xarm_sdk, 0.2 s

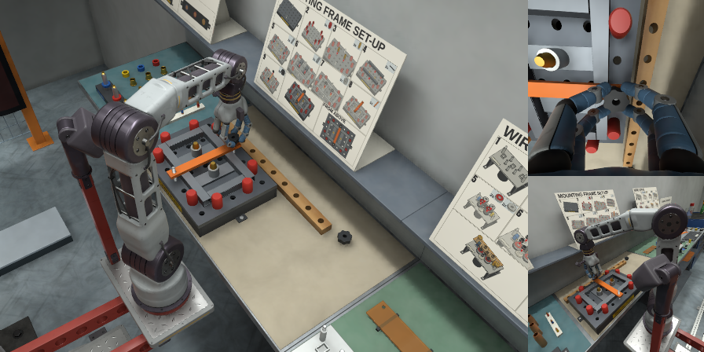R 677 144 113, 1 0 -100, 100 6 1, 13, tips 19 -14 146, 18 15 146, -18 15 146, -18 -15 146. Base. Camera 86 -825 1161, 40 55 -73, 81 -59 0
arm.set_servo_cartesian([677.2, 144.2, 113.1, 179.6, 0.2, 93.5])
arm.set_gripper_position(84)
arm.move_thumb(18.8, -13.8, 145.7)
arm.move_index(18.4, 14.7, 145.6)
arm.move_middle(-18.4, 15.3, 145.9)
arm.move_ring(-18.4, -15.4, 145.8)
base.move(0.0, 0.0, 0.0)

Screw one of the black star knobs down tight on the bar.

arm.set_servo_cartesian([676.6, 143.3, 114.2, 179.6, 0.2, 67.5])
arm.set_gripper_position(2)
arm.move_thumb(18.8, -14.8, 145.7)
arm.move_index(18.4, 14.8, 144.6)
arm.move_middle(-18.4, 16.3, 145.9)
arm.move_ring(-18.4, -16.4, 145.8)
